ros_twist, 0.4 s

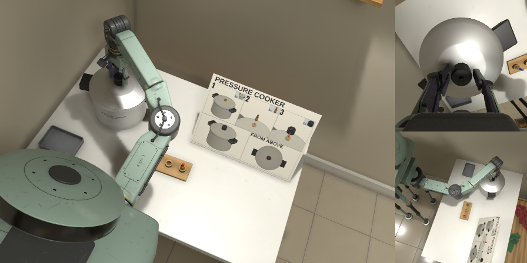R 807 216 954, 0 0 -100, -41 -91 0, 52. Base. Camera -121 -265 2185, 56 9 -83, 34 -93 13

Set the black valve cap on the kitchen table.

twist: {linear: {x: -0.001, y: -0.001, z: 0.000}, angular: {x: -0.01, y: 0.00, z: -2.10}}
gripper: {position: 0.052}
cmd_vel: {linear: {x: 0.000, y: 0.000}, angular: {z: 0.000}}
